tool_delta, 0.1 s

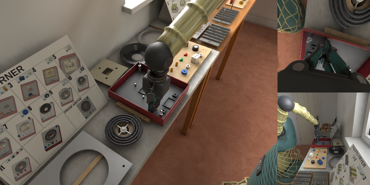R 64 613 494, 0 100 0, -83 0 56, 0. Camera 664, 1 74 67, 100 -1 0

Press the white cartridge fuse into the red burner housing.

R500500500
